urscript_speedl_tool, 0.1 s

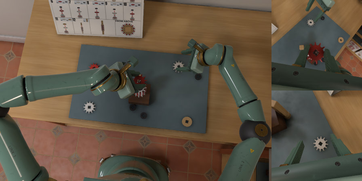R 180 1014 357, -53 82 19, 32 -2 95, 70. L -4 848 227, 53 82 22, 40 -1 -92, 39. Base. Camera 1125, -2 98 22, 100 2 0

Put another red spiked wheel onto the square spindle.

speedl(in_tool([0.000, 0.000, 0.000, 0.00, 0.00, 0.00]), a=5) # right
rq_move(93) # right
speedl(in_tool([0.000, 0.000, 0.000, 0.00, 0.00, 0.00]), a=5) # left
rq_move(188) # left
set_base([0.000, 0.000, 0.00])
